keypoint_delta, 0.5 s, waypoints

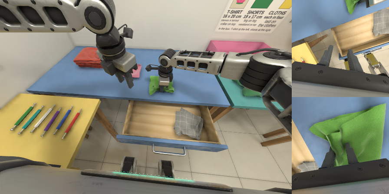R 93 432 407, 0 99 11, 9 -11 99, 28. L -76 253 271, 8 99 11, 80 0 -60, 40. Base. Head 5 52. Camera 1227, 0 79 62, 100 0 0

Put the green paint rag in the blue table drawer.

R501501507502498535498500491 L500500501 B500500500
